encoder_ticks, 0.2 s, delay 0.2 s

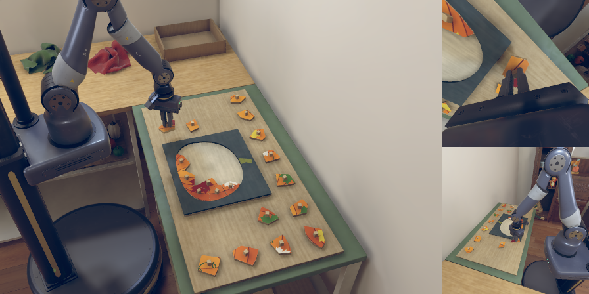R joints 15 35 113 0 32 122, 387 -85 886, 0 0 -100, -69 73 0, 11. Torso joints 540. Base. Camera -106 -1264 1915, 39 63 -67, 85 -53 0
2216,2448,3332,2049,2412,3435,11,540,0,0,2048

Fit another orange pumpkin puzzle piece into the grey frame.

2314,2466,3293,2040,2434,2902,0,540,0,0,2048
